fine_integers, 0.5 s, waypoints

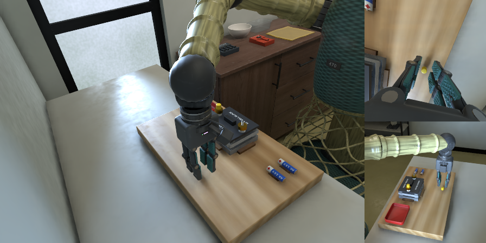R 847 223 78, 0 0 -100, 98 19 0, 28. Camera 982 591 504, -22 -77 -60, -93 35 -11
84661,22278,7768,20050,24184,55,2771

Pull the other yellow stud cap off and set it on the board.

80948,18669,16031,20044,24169,91,2071
